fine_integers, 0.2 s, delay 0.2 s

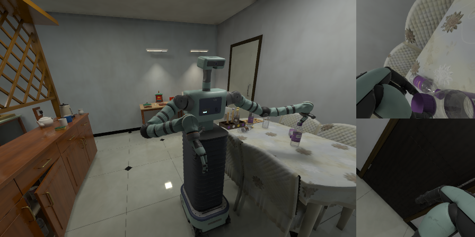R 467 -275 278, -1 0 -100, 100 0 -1, 81, tips 13 -10 103, 18 89 104, 3 90 105. L 217 821 226, -30 -6 -95, 19 -98 0, 17, tips 13 -19 104, 13 -59 105, 5 -37 53. Base. Camera 932 -512 675, -91 27 -31, 30 95 -4
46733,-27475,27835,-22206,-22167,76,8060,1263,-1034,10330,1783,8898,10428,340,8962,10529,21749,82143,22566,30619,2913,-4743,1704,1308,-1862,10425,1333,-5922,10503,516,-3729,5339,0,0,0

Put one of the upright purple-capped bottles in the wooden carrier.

46734,-27482,27834,-22206,-22168,68,8060,1258,-1031,10331,1784,8896,10429,337,8960,10529,21600,82111,23455,30619,2913,-4748,228,1455,-3048,10136,1452,-4783,10243,516,-3749,5294,-10,-6,-1
